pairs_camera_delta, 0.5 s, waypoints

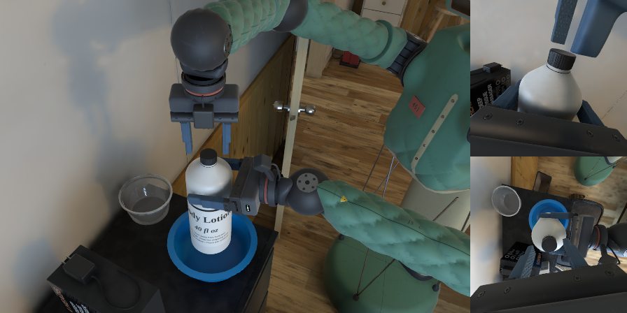R -50 -19 711, -1 72 69, 100 1 0, 56. L -64 48 776, -96 -8 28, 27 -67 70, 91. Camera 1855, 1 -72 -69

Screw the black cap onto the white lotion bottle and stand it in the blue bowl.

R: position x=+0 y=-24 z=-25 | L: position x=-2 y=+47 z=+42 rotation rx=+0.1 ry=+0.4 rz=-0.4 grip=-10
